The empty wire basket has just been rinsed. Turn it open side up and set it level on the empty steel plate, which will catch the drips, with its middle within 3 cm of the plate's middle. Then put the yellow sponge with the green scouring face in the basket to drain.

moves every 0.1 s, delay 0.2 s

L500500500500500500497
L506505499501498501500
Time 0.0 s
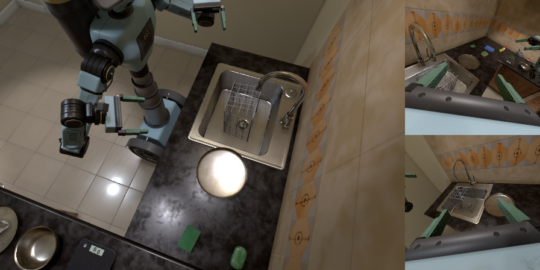C566 R450675348589541519518508402110e368720339 L507675447515536408402492481110e504722530

L515514497503494501494
L525524495505490502500
L534532494506486503495
L539536494507484504500
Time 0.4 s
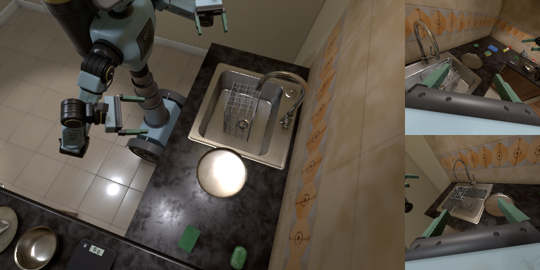C566 R450675348589541519518507402110e367720339 L510678447519538409403492477101e503723530

L540537494507484504494
L540537494507483504500
L539537494507483503495e495509490
L539537494507484503500
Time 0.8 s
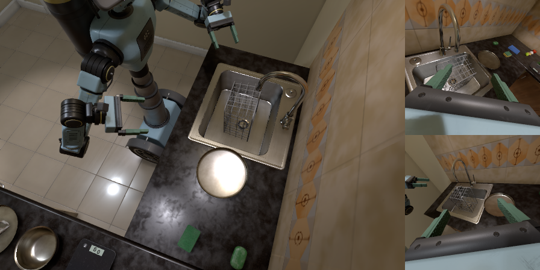C566 R450675348589541519518508402110e367720339 L526693444535548420411490455090e500727531

L539537494507484504494
L539537494507483504500
L538536494507483503494
L538536494507484503500
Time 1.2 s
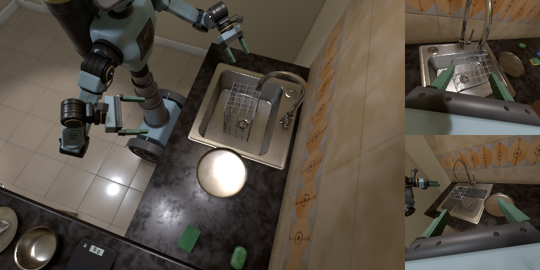C566 R450675348589541519518507402110e368720339 L545712442552560439428492432079e498730527

L537536495507484504497
L533532496506485503500e507492485
L526524496505488502500e511487492
L516515498503493501500e508490496
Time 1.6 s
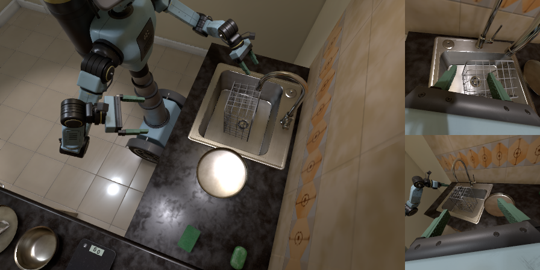C566 R450675348589541519518507402110e368720339 L561729440561568459446497416070e499730519

L506506499501497501500
L501500500
hold
hold
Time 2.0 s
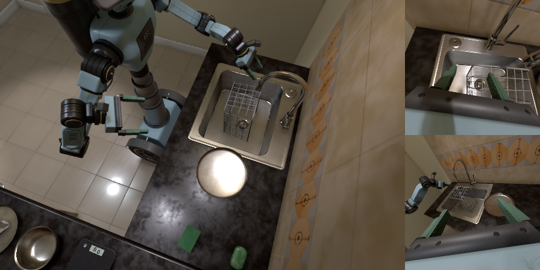C566 R450675348589541519518507402110e367720339 L567734439563571468455500411070e502727516

L505501497e503496500
L513504492e508489498
L522508487e512482494
L530510483e513480487
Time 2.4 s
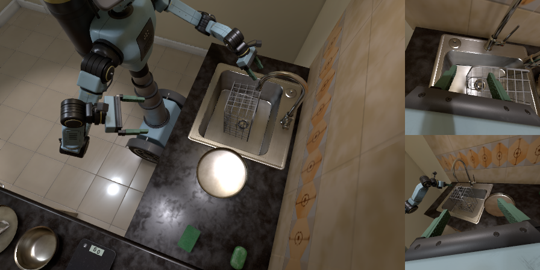C566 R450675348589541519518507402110e367720339 L568734439563571468454500411070e503726516

L531513482e509484480
L528516483e505489479
L522519487e504489485
L516523492e502494490
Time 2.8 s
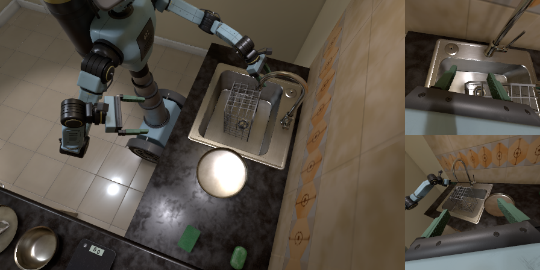C566 R450675348589541519518508402110e368720339 L581740431563571468454500411070e508718511

L506519498500500501500
L493511502501500503500
L483502506503500504500
L477497509504500506500
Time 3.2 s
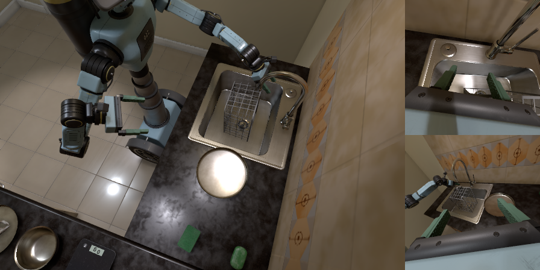C566 R450675348589541519518508402110e368720339 L587748429562572468454500411070e509716506

L474495510504500508500
L472497510505500509500
L472499511506499511500
L471501511506498513500
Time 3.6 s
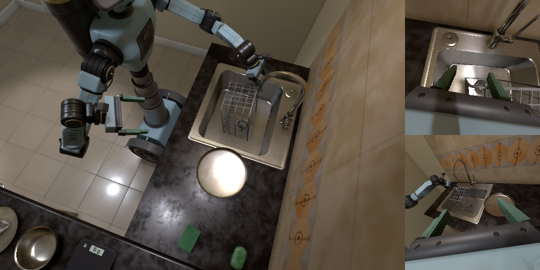C566 R450675348589541519518507402110e368720339 L576746432555579472455500411070e509716510

L472502511507498513500
L471503512508498514500
L472505512507497515497
L474507511507496515491
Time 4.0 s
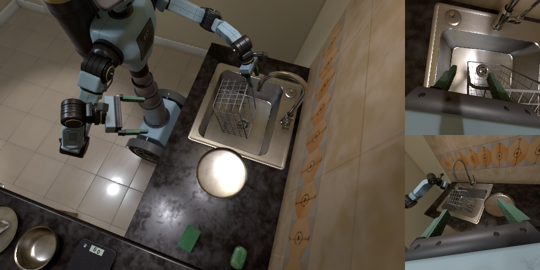C566 R450675348589541519518508402110e368720339 L565746436542589479457499410070e509715511

L478509510507496516500
L481512509506495517492e502494496
L483513508505495517500e503492499
L484506507504495516497e504490499
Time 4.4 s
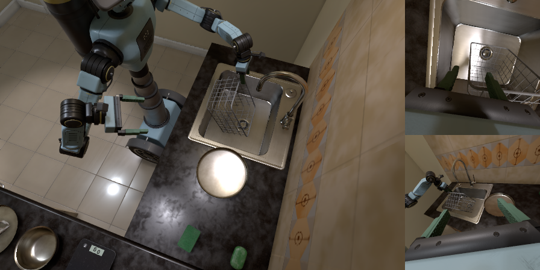C566 R450675348589541519518508402110e368720339 L553747442518598491463498407055e510714509

L486504506503495514500e504491498
L490504504503496511500e504490500
L494503503502498507500e503493500
Le501497500
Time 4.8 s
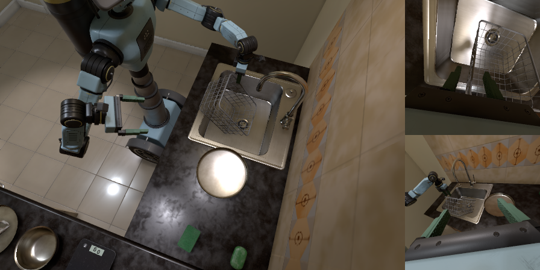C566 R450675348589541519518508402110e368720339 L546751444496600496471495404050e511711509

L499499500
L500500500500500500500
L500500500500500500491
L497504500
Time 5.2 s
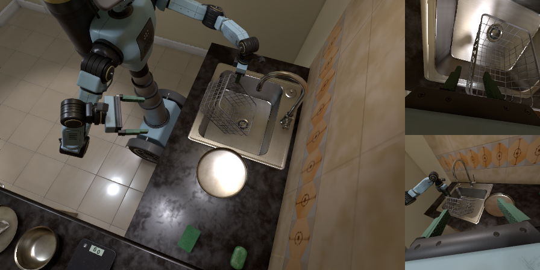C566 R450675348589541519518507402110e367720339 L545751445492600497472495404050e512709509

L493509500500500500487e501500505
L491515500501500500500e501499507
L491518500501499500495e498505505
L493517500
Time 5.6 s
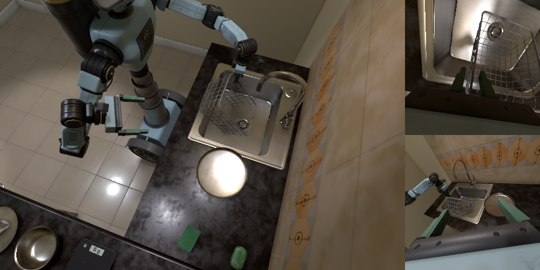C566 R450675348589541519518508402110e367720339 L543753445492600497472495404031e512709510

L496514500
L498509500
hold
hold
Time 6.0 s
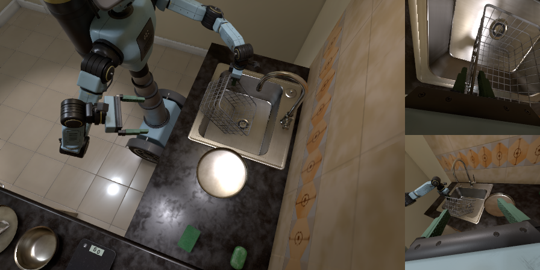C566 R450675348589541519518507402110e368720339 L540761445492600498473496404026e511712511

L500500500500500500474
hold
hold
hold
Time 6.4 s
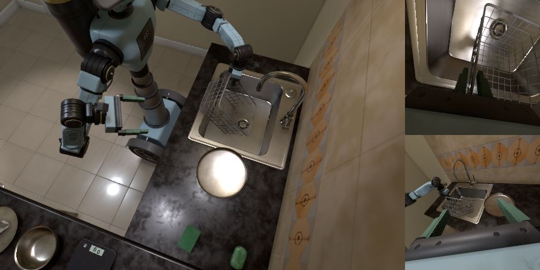C566 R450675348589541519518507402110e368720339 L540761445492600498473496404013e511712511

L500497500
L499488501
L496477501500500498500
L488466499497500494500e506487513
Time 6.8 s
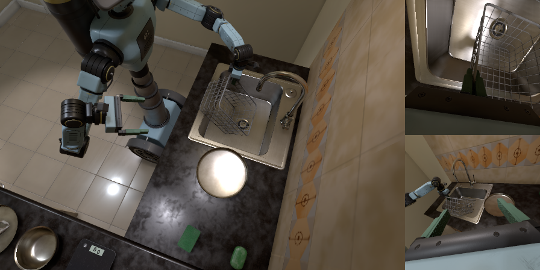C566 R450675348589541519518508402110e368720339 L540761445492600498473496404004e511712512

L479460498494500490500e506486521
L472460497492501487500e504488522
L469464496492501486500e505484519
L473472497493501488500e504485513
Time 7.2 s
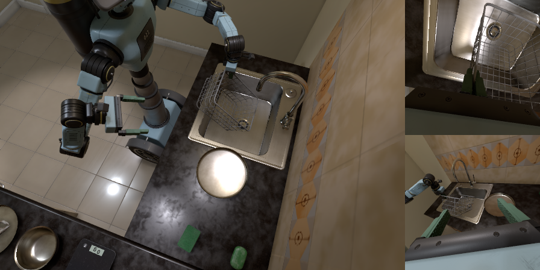C566 R450675348589541519518508402110e368720339 L534746445505600496473497404004e513707516

L481480498494501492500e502492508
L490489498
L497495499
L500497499498500500500
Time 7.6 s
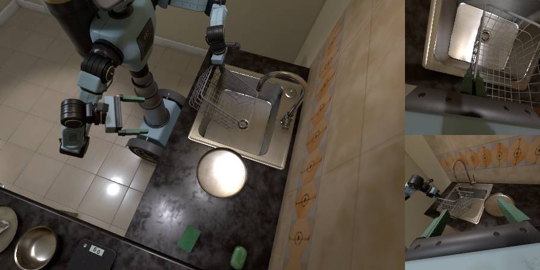C566 R450675348589541519518508402110e368720339 L524736444521597488471495405004e514702521

hold
L499498498497500499500
L494497494495501496500
L488496489493503492500
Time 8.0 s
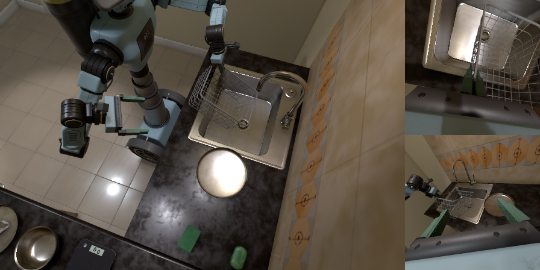C566 R450675348589541519518508402110e368720339 L523735443521597488471495404004e515701521

L481494484492506489500
L478492480492507487500
L478492478492507487500
L481493476491507487500
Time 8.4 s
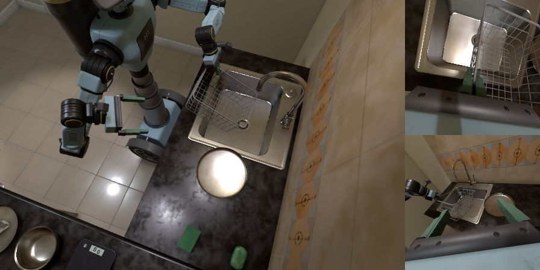C566 R450675348589541519518508402110e368720339 L517734438534592479464492407004e514703520

L486494472492508489500
L493495468493508491500
L501496463493508493500
L506497459493509494500
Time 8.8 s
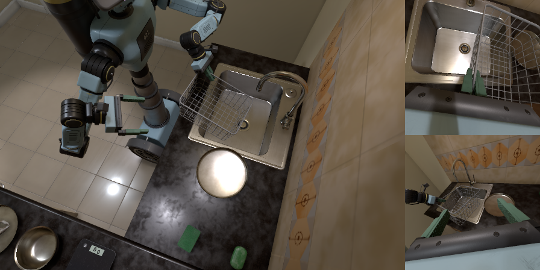C566 R450675348589541519518507402110e368720339 L510731427547582467452492412004e514704512

L512499455494510495500
L516500452495510497500
L519499450495510498500
L520499450495510497500e495493472
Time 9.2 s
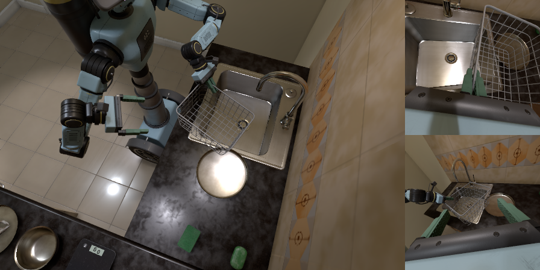C566 R450675348589541519518507402110e368720339 L513731410548576456441491420004e513703502

L520499450495510497500
L520500451495510498500
L519500451495510498500
L519499451495509498500
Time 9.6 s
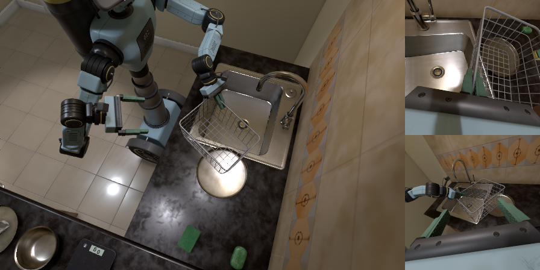C566 R450675348589541519518507402110e368720339 L523733386543572446427492432004e511701490

L517502453495508498500
L515506458495507499500
L511512465
L507515473
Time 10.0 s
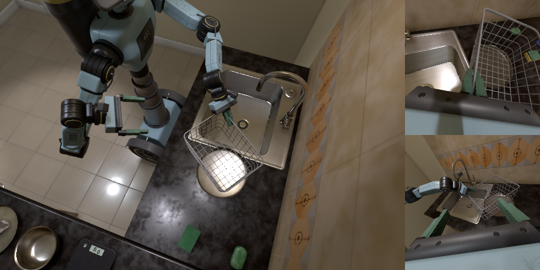C566 R450675348589541519518508402110e368720339 L531735365537569438418492443004e505698475

L503515483
L501512492
L501509498
L501507500
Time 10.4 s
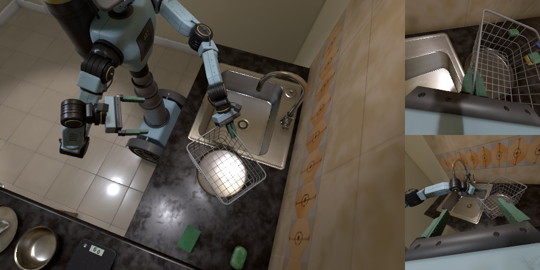C566 R450675348589541519518508402110e368720339 L534741355537567436417492444004e496698463

L500505501
hold
hold
L500499500498500501500
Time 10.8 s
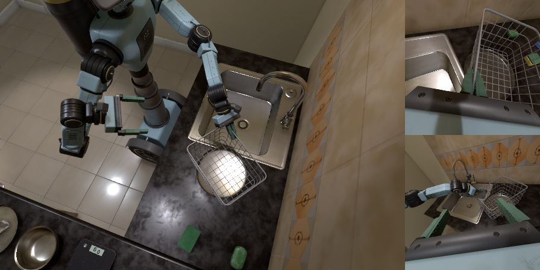C566 R450675348589541519518507402110e368720339 L534742354537566435417492445004e495699462

hold
hold
hold
hold
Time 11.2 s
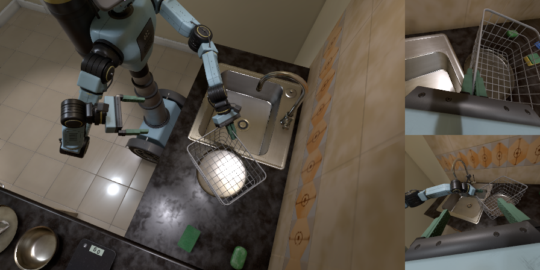C566 R450675348589541519518508402110e368720339 L534742354537566434417492445004e496700463

L500499501498500501500
hold
hold
hold
R500501499 L499499499499500501531
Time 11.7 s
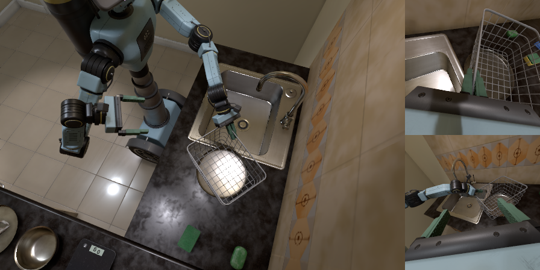C566 R450675348589541519518508402110e368720339 L534742355537565434417492445004e496700463

R502508492500502501500 L500500499500500500500
R505517482500505502500 L500500501501500500525
R508527472500507502500 L498495505503499502500
R510533466500509502500 L496487509503499502506
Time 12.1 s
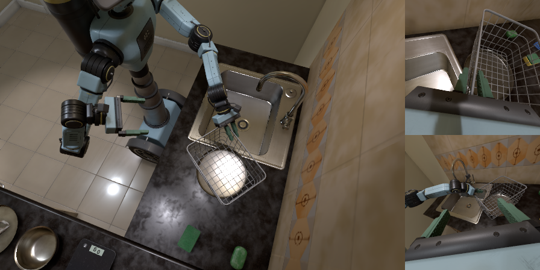C566 R450677347589542518517508402110e367721340 L534742354537565434417492445028e496700463

R511535464500510503500 L494477515
R510535464500510504500 L494470520501499500509
R510535463500510503500 L497471526502498499500
R510536462500510503500 L500475531503498498511
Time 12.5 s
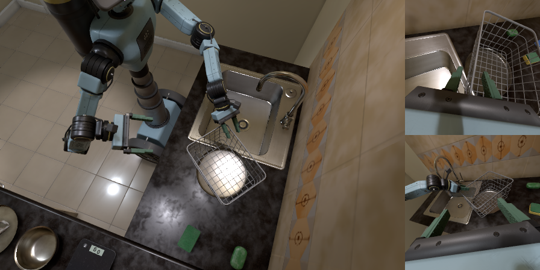C566 R455690333589545507504508400110e366727346 L532736358536568436417492444044e500697467

R510536463499510503500 L504480536504497498500
R510535464499510503500 L506482537504496498505
R510535463500510504500 L506486532503496498500
R510535462500510504500 L504489524503497499500
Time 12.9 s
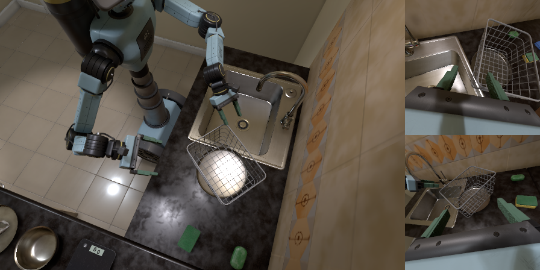C566 R459706317587549494489508401110e365731349 L532725371540569440419496441064e508693478

R510535462500510503500 L503495513
R510535463500510503500
R510535463500510503500
R510534463499511503500
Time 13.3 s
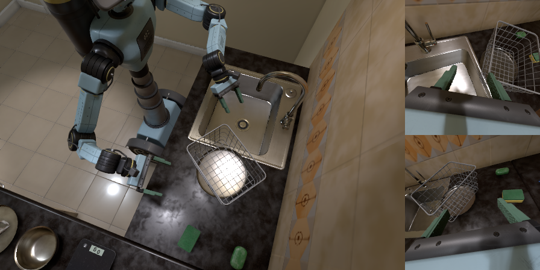C566 R464722301582554482475507403110e367732349 L534720382544571445422500437069e512691486

R510534463499511503500
R511534463500510503500
R511535463500510503500
R510535463500510503500
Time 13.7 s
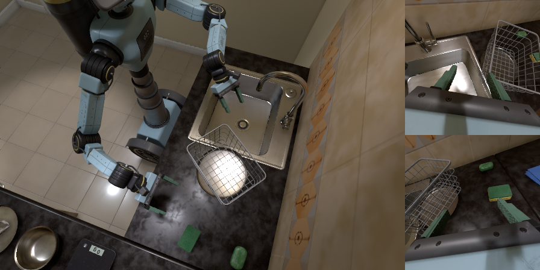C566 R468738285576558470460504408110e373733347 L534720382544571445422500437069e512691486

R510535463500510502500
R510533464500510502500
R508528471500508502500
R506520478499506502500
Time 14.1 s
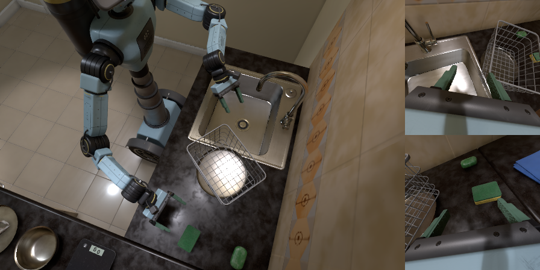C566 R472754269568561460447502415110e383733344 L534720382544571445422500438069e512691486

R503510488499504501500
R501502496
hold
hold
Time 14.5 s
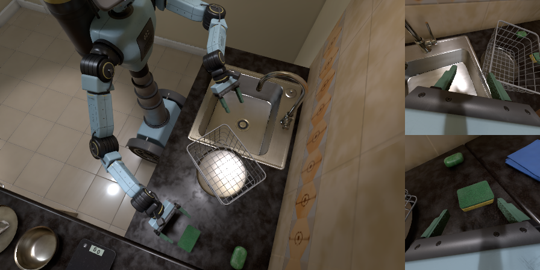C566 R475763259562563454440500420110e392732342 L534720382544571445422500438069e512691486

hold
hold
R500499499
hold
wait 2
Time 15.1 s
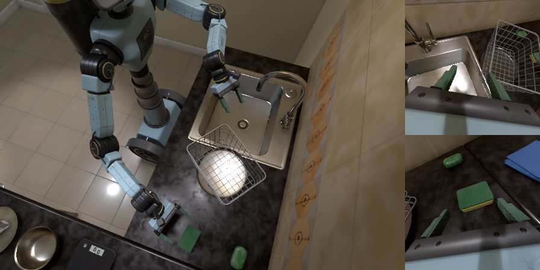C566 R475763259562563453440500420110e392732342 L534720382544571445422500438069e512691486

R504504495
R509508490
R513512487
R515514486
R514514487
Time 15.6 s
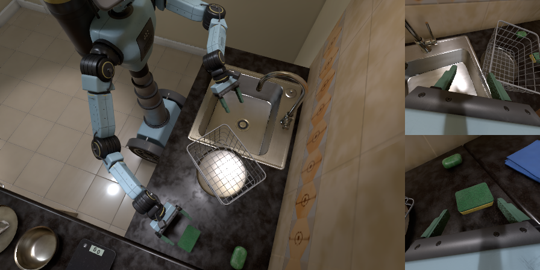C566 R476764257562563453440500420110e396731341 L534720382544571445422500438069e512691486

R512512490
R509509493
R507506495500500500486
hold
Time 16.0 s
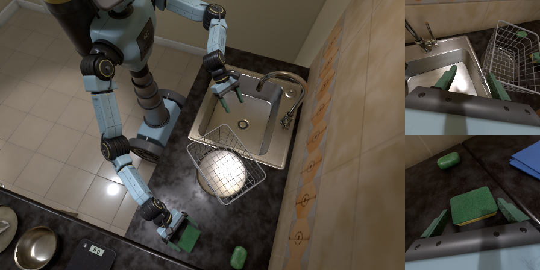C566 R482770251562563453440500420110e407728339 L534720382544571445422500438069e512691486

hold
hold
hold
R500500500500500500490
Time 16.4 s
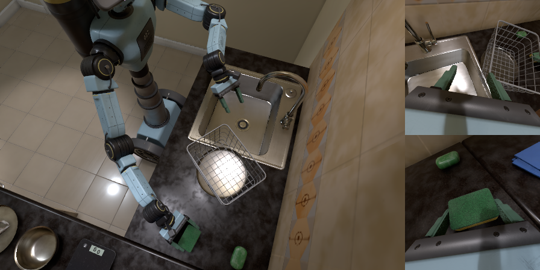C566 R484772250562563453440500420096e411726338 L534720382544571445422500438069e512691486

R500500500500500500490
R500500500501500500490
hold
R500500500500500500500
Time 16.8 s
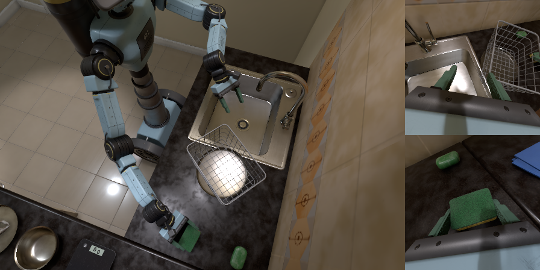C566 R484772250562563453440500420087e411726338 L534720382544571445422500438069e512691486

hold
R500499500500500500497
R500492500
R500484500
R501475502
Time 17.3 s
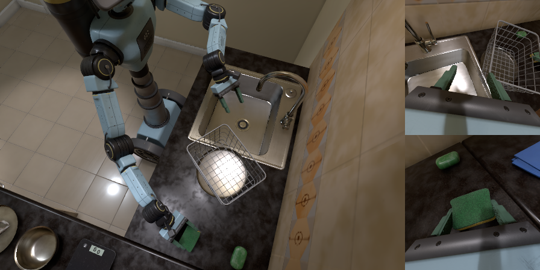C566 R484772250562563453440500420079e411726338 L534720382544571445422500438069e512691486

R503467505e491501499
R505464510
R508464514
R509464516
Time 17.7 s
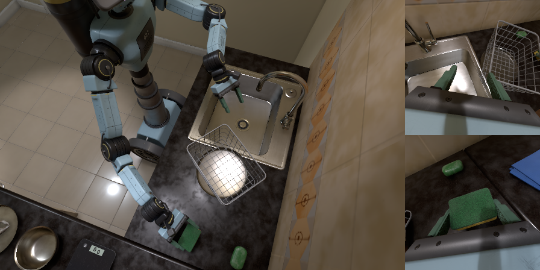C566 R485761251562563453440500420091e407726337 L534720382544571445422500438069e512691486

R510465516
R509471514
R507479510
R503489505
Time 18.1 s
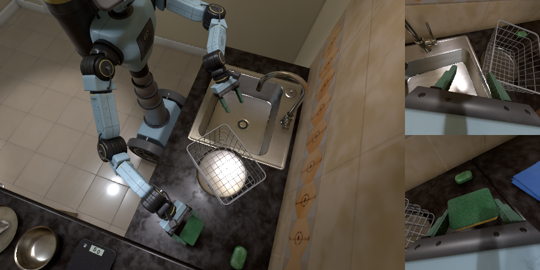C566 R489745257562563453439500421096e404725337 L534720382544571445422500438069e512691486

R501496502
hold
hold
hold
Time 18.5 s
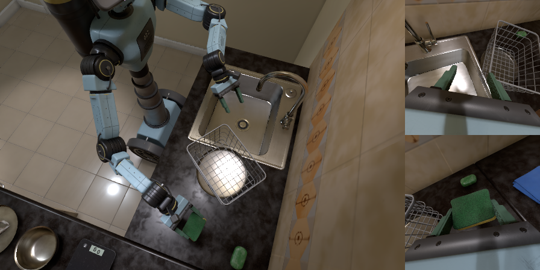C566 R490740260562563453439500420079e404725336 L534720382544571445422500438069e512691486

hold
hold
R501501500
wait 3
R504491508501500502500
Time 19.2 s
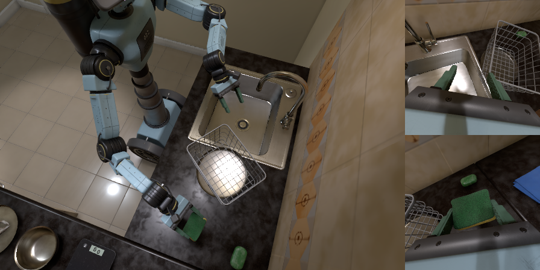C566 R491740260562563453439500420079e404725336 L534720382544571445422500438069e512691486

R509481517502500503500e508497499
R514472526503500504500e513494498
R517469533504500506500e518491497
R520470536505500507500
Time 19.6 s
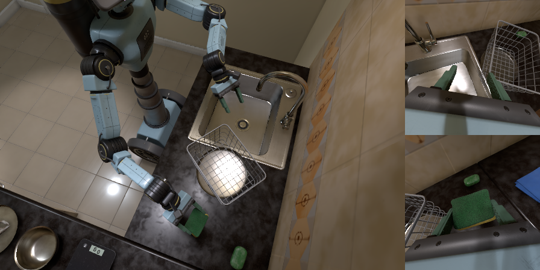C566 R493734265560566454439500420079e405724336 L534720382544571445422500438069e512691486

R522476538506499507500
R523483541506499507500
R524490544506500507500
R525495547506500508500e522486499
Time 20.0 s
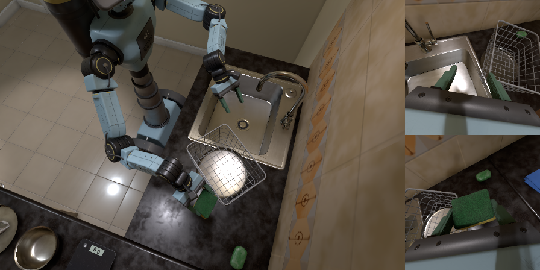C566 R502723282553575460439500420079e414719335 L534720382544571445422500438069e512691486

R526498548506499508500e519480496
R525501547506499508500e522482500
R525503546506499508500e525483503
R522509540505500507500e521485503
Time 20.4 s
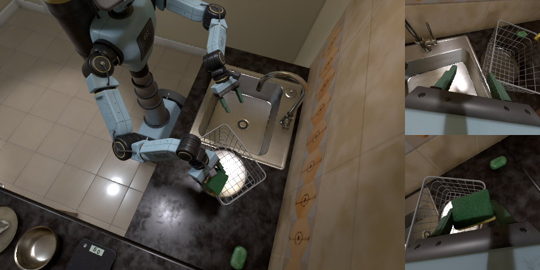C566 R513721302544583466439500420079e425714335 L534720382544571445422500437069e512691486

R519516532505500505500e517494506
R515526524504500504500
R512534516503500503500
R509543507
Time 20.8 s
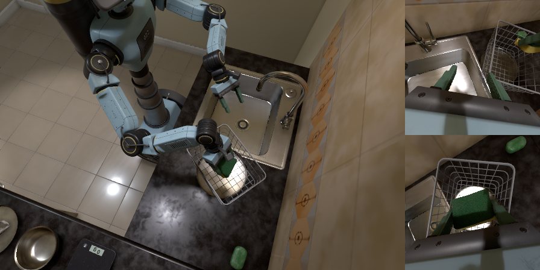C566 R522726318535589473439500421079e434708337 L534720382544571445422500438069e512691486

R506549501
R504552498
R504551497
R503543498
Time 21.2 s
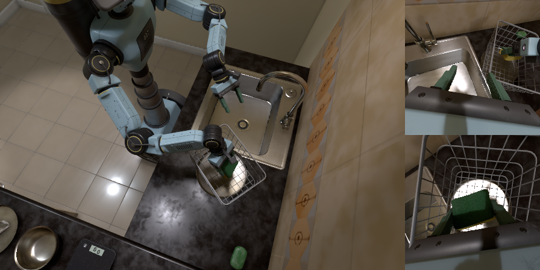C566 R526746321534591474439500421079e436714341 L534720382544571445422500438069e512691486

R501532499
R500520499
R500512500
R500507500
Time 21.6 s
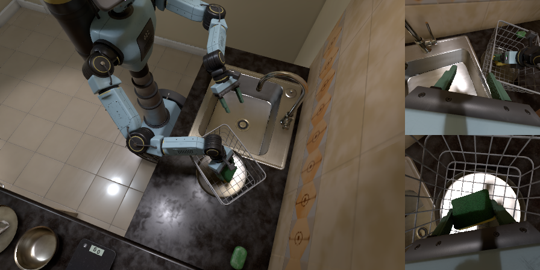C566 R527763320534591474440500420079e435720344 L534720382544571445422500438069e512691486

hold
hold
hold
R500501500500500500528
hold
